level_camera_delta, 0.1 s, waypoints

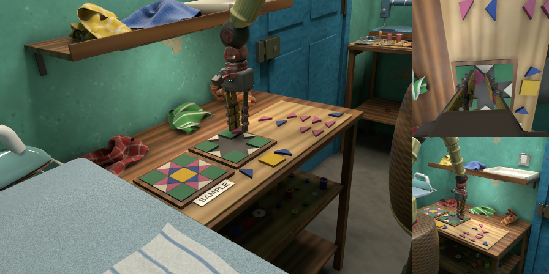R 66 452 1020, 0 100 0, 72 0 -69, 26. Camera 1273, -4 43 90, 100 9 0

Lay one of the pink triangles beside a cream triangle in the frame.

R500502500500500500494
